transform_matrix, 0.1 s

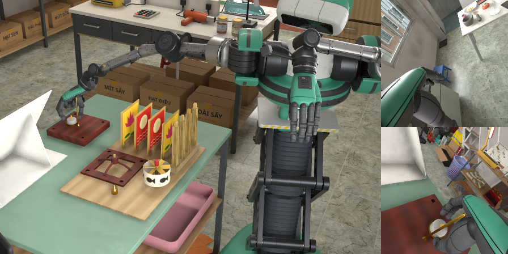R -99 -882 57, 10 -3 -99, 19 -98 5, 46, tips 15 16 124, 24 77 125, 7 77 126, -10 40 64, -22 40 58. L 489 -92 413, 0 0 -100, -100 0 0, 96, tips 15 12 123, 21 -106 124, 4 -106 125, -13 -107 122, -28 -104 102. Base. Camera 1643 -289 1056, -86 -5 -50, -8 100 3
right matrix: 0.976 0.191 0.102 -0.099 0.195 -0.980 -0.032 -0.882 0.094 0.052 -0.994 0.057; gripper: 0.046; thumb: 0.015 0.016 0.124; index: 0.024 0.077 0.125; middle: 0.007 0.077 0.126; ring: -0.010 0.040 0.064; little: -0.022 0.040 0.058
left matrix: 0.000 -1.000 -0.003 0.489 -1.000 0.000 -0.001 -0.092 0.001 0.003 -1.000 0.413; gripper: 0.096; thumb: 0.015 0.012 0.123; index: 0.021 -0.106 0.124; middle: 0.004 -0.106 0.125; ring: -0.013 -0.107 0.122; little: -0.028 -0.104 0.102
base: 0.000 0.000 0.000

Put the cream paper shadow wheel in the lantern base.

right matrix: 0.976 0.192 0.103 -0.100 0.196 -0.980 -0.032 -0.881 0.095 0.051 -0.994 0.094; middle: 0.007 0.077 0.125; ring: -0.010 0.040 0.065; little: -0.021 0.040 0.059
left matrix: 0.000 -1.000 -0.003 0.488 -1.000 0.000 -0.002 -0.092 0.002 0.003 -1.000 0.413
